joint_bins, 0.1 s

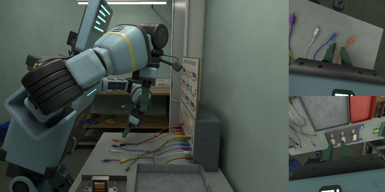R joints 149 61 -96 104 -60 115 -131, 396 -344 350, -12 1 -99, -1 -100 0, 25. L joints 106 42 -99 123 109 -85 -99, 287 152 65, -50 -3 -87, -6 100 0, 25. Torso joints 442. Base. Camera 399 -988 508, 0 98 -19, 100 0 0

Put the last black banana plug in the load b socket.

128 128 128 128 128 128 128 57 123 128 126 126 123 133 132 57 128 128 128 128
